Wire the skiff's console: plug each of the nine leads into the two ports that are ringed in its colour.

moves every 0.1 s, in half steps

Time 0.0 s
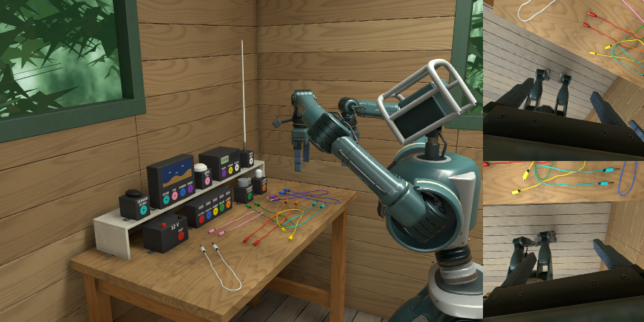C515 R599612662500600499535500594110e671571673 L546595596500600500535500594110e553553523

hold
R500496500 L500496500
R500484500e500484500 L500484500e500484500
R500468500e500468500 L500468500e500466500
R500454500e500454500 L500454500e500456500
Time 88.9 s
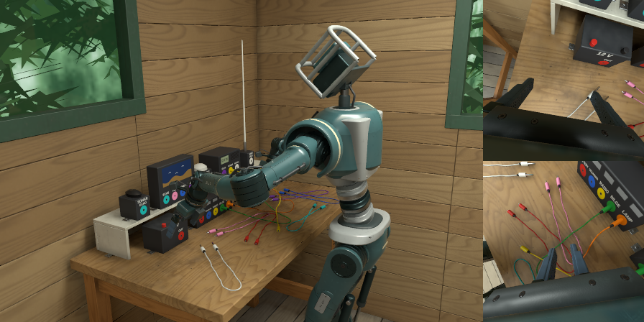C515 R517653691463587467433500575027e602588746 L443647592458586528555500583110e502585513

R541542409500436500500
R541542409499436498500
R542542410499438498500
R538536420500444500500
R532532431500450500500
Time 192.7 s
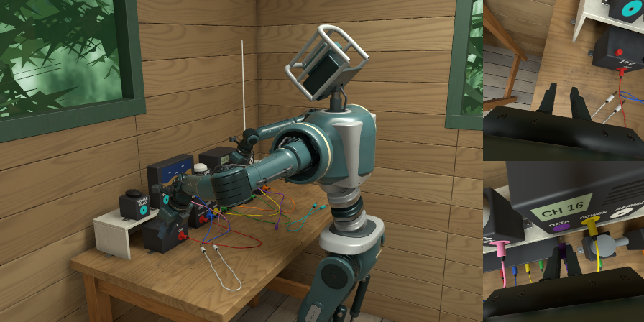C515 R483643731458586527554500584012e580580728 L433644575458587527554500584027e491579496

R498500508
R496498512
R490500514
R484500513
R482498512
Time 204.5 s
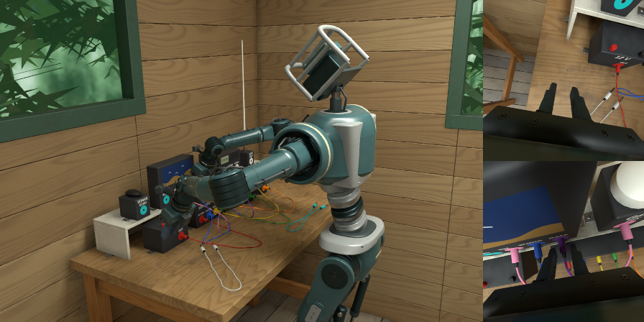C515 R448640681458587527553500585026e539585699 L435647580460587530560500580027e489581498

R562464478e529472541 L553546588500536500500
R579472489 L559550598500540500500
R590484513500502500500 L562554603500542500500e456548560
R594496541 L561552601500542500500
R598508565 L556546593500538500500
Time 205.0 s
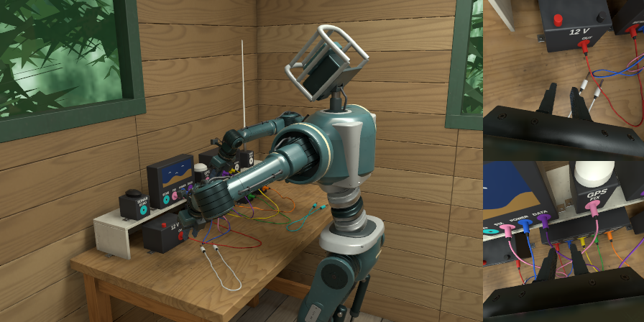C515 R468634681457586527554500584026e551580713 L450660605473587542584500555027e478592511

R598514577e601498570 L549542578500532500500
R597516582 L534530556501524502500
R595514583 L522518533500514500500
R597514582 L510506515500506500500
R597514582e622500533 L503502505
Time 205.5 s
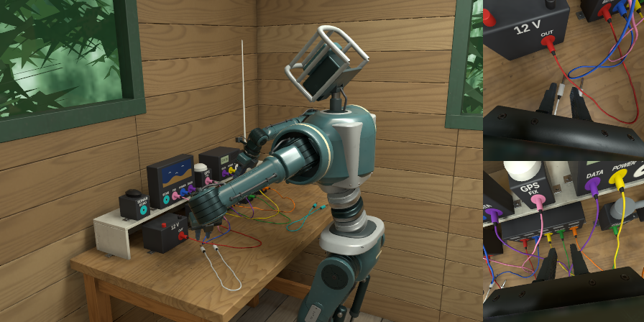C515 R493637702457586527554500584026e580581728 L458667618481587546592500538027e474600521

R597516582e628494524
R595514583e627494512
R594514582e623492501
R594514582
R596514581
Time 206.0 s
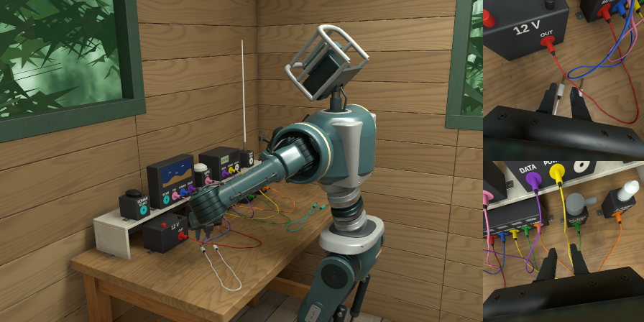C515 R518641724458587527554500584026e613579730 L458667618481587546592500538027e474599521

R593512580
R584512574
R574512566
R553508544
R533504529
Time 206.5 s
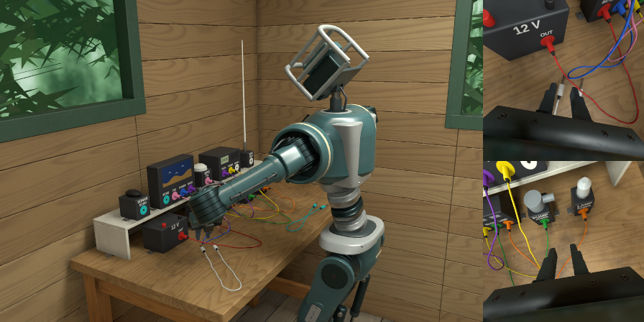C515 R539644742458587527554500584026e635578723 L458667618481587546592500538027e474599521

R513502513
hold
R500500500
hold
L500502500
R500500500 L500508500500502500500
